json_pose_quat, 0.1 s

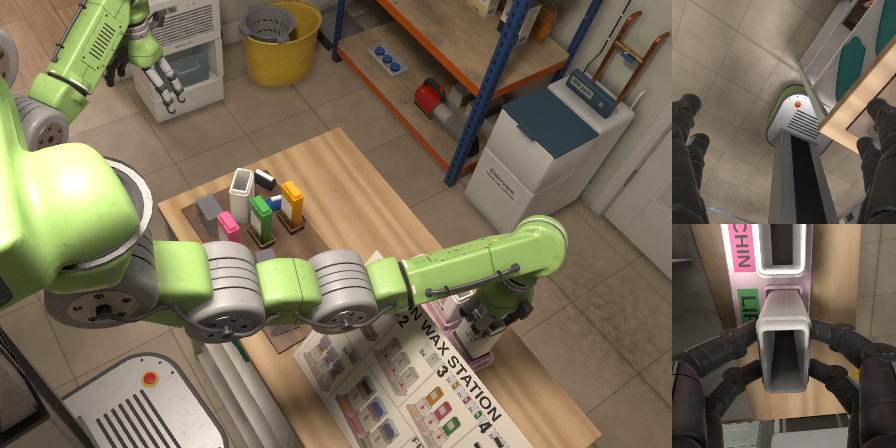R 617 -447 142, 0 0 -100, 98 -21 0, 33, tips 18 -24 146, 18 25 146, -18 25 146, -18 -24 145. L 392 347 195, 0 0 -100, 42 -91 0, 126, tips 18 74 147, 18 -74 147, -18 -74 147, -18 74 147. Base. Camera 14 -590 1133, 42 38 -82, 77 -63 10
{"right": {"position": [0.617, -0.447, 0.142], "rotation": [0.001, -0.779, -0.627, 0.000], "gripper": 0.033, "thumb": [0.018, -0.024, 0.146], "index": [0.018, 0.025, 0.146], "middle": [-0.018, 0.025, 0.146], "ring": [-0.018, -0.024, 0.145]}, "left": {"position": [0.392, 0.347, 0.195], "rotation": [0.001, -0.976, -0.218, 0.000], "gripper": 0.126, "thumb": [0.018, 0.074, 0.147], "index": [0.018, -0.074, 0.147], "middle": [-0.018, -0.074, 0.147], "ring": [-0.018, 0.074, 0.147]}, "base": [0.000, 0.000, 0.000]}

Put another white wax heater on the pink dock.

{"right": {"position": [0.616, -0.447, 0.128], "rotation": [0.000, -0.779, -0.627, -0.004], "gripper": 0.018, "thumb": [0.018, 0.009, 0.130], "index": [0.018, -0.021, 0.120], "middle": [-0.018, -0.019, 0.120], "ring": [-0.018, 0.020, 0.121]}}
